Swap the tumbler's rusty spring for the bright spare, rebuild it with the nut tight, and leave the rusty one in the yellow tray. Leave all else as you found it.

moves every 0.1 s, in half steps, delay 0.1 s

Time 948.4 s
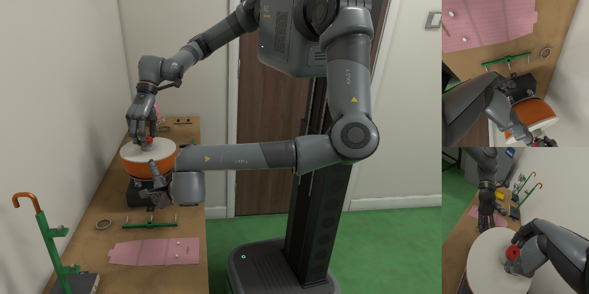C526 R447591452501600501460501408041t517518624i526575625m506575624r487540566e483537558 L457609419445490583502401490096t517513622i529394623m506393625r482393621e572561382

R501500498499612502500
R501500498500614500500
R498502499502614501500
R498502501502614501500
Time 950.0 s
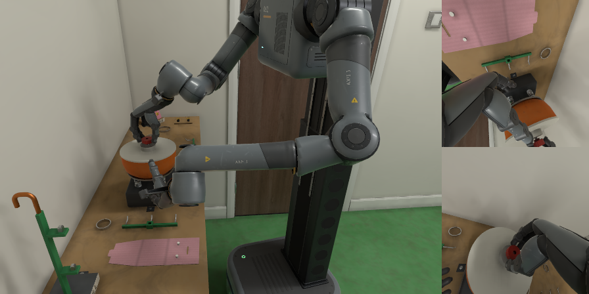C526 R447591452500600500407500536031t517522624i526569625m506570624r487540567e498560527 L457609418445490583502401490096t517513622i529394623m506393625r482393621e572561382

R500500500500490500500t500499500i500498500m500495500
R500500500500478500500t500505499i500496499m500499499
R502500501500460500500t501515496i499491497m500495497r500500498
R502500501500430500500t502525493i499487496m500491496r500500497e483484572
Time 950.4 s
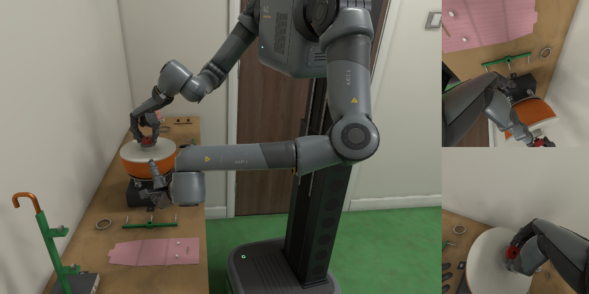C526 R447591452500600500403500524028t517523624i525567625m506568624r487540567e497560530 L456610418445490583502401490096t517513622i529394623m506393625r482393621e572561382

R502500501500404500500t502527492i499485496m500489496
R501500502498392499500r500500497
R499500502498388499500m500489496r500500497e472448590
R500500500498386499500i499485495
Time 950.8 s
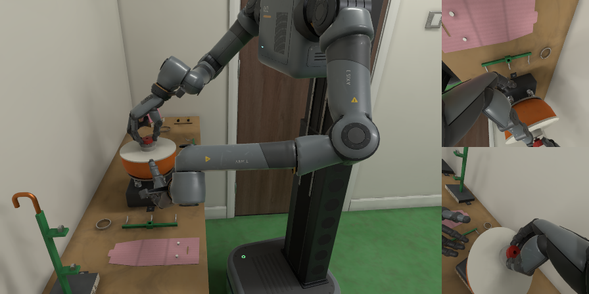C526 R447591452501600501410501456026t517525623i525567625m506567624r487541563e494555547 L457609419445490583502401490096t517513622i529394623m506393625r482393621e572561382

R499500502500388500500r500500497
R499500502498394499500
R498500501498400499500
R498500501500404500500t504525492r500501498
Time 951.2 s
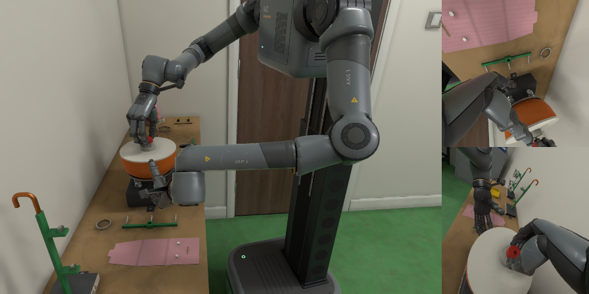C526 R447591452500600501470501405025t516525623i525566625m506567624r487541559e485540558 L457609419445490583502401490096t517513622i529394623m506393625r482393621e572561382

R496500501500404500500
R496500501500402500500
R496498499501394498500r500501498
R496498499501390498500
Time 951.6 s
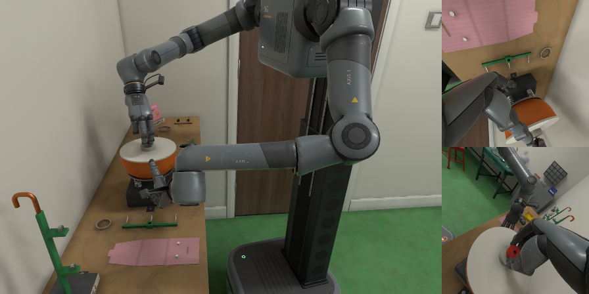C526 R447591452499600501541501409025t517525623i525567625m506567624r487542558e477530551 L457609419445490583502401490096t517513622i529394623m506393625r482393621e572561382

R497498497501388498500
R499498498500386500500
R499498498500388500500
R499498498502408501500
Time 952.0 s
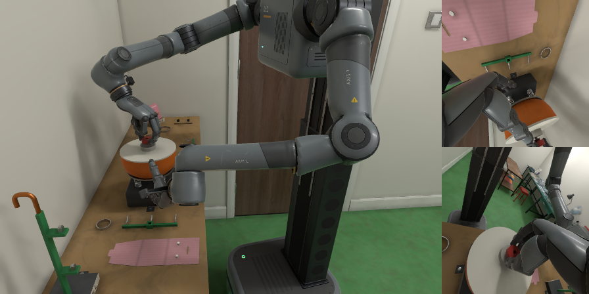C526 R447591452500600499595500468025t518525623i525567625m506567624r486542556e473527529 L457609419445491583502401490096t517513622i529394623m506393625r482393621e572561382

R499498498502450501500
hold
Rt500524492
hold
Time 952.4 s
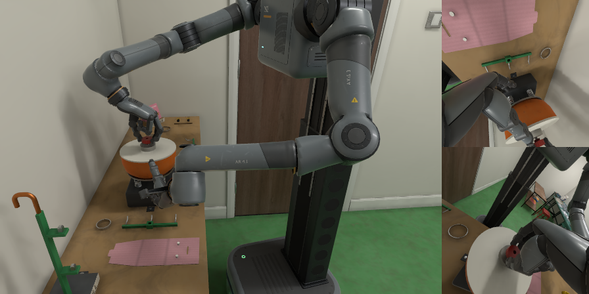C526 R447591452500600499600500500025t518525623i525567625m506567624r486542556e473524516 L457609419445490583502401490096t517513622i529394623m506393625r482393621e572561382

Rt500514497i499491498m500493498
R501498498502502501500t501501500i500499500m500499500
R501498498502510501500t501499500i500501500m500501500
R499498498500524500500t501499500i500502500
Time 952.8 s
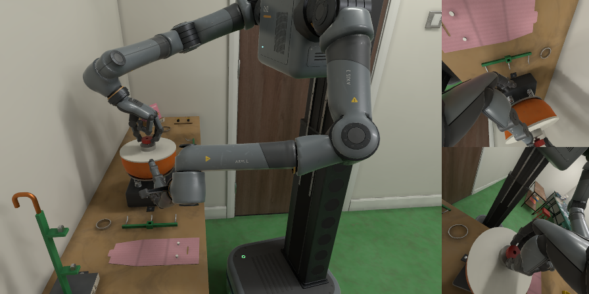C526 R447590452500600500600500498028t517524624i525568625m506568625r486542556e473524516 L457609419445490583502401490096t517513622i529394623m506393625r482393621e572561382

R499500498500548500500t501499500i500502500m500502500e496506548
R500500500500580500500t501498500i500502500m500503500
R501500502500604500500t500495500i501506499m500506500r500499503
R501500504498612499500m500504500r500499505e510518620
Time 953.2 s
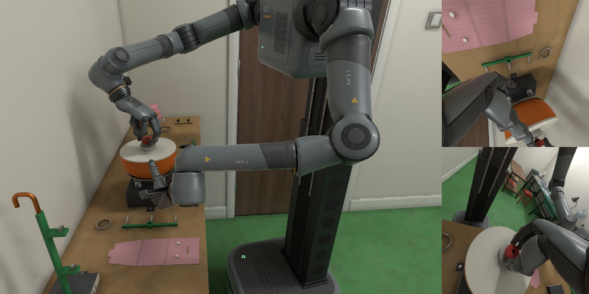C526 R447591451499600501589501455033t518522624i526571625m506571624r486542556e473526526 L457610418445490583502401490096t517513622i529394623m506393625r482393621e572561382

R501500502498614499500t499497500i500503500m500503500r500500506
R502500501498610499500r500499506
R504500499498602499500r500499505e531520580
R502500499498600499500r500499504e540540560
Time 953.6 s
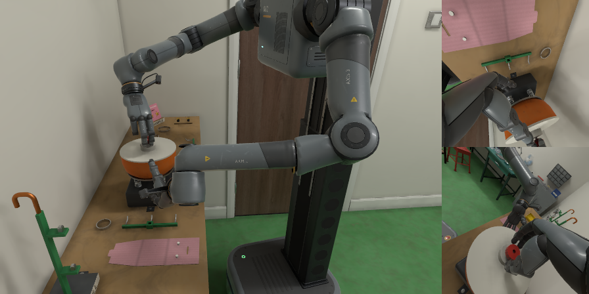C526 R446591452500600501528501404040t517518624i526575625m506575624r487541564e476529549 L457609419445490583502401490096t517513622i529394623m506393625r482393621e572561382

R502500499498600499500
R500500500498602501500
R501500498499606502500
R501500498500610500500
